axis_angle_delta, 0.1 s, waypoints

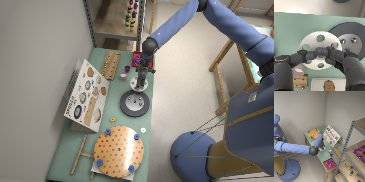R 772 -119 114, 5 3 -100, -26 96 1, 8, tips 0 -18 159, 15 -1 152, -15 27 164. Base. Camera 599 550 1114, 14 -50 -85, -93 -37 6

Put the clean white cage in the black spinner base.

position: -1.9 10.0 1.2; rotation: 0.17 -0.05 -0.98 21.7; gripper: 0.1; thumb: 0.0 1.8 -1.2; index: 0.0 0.0 -0.1; middle: 0.0 -3.2 -1.9
base: 0.0 0.0 0.0
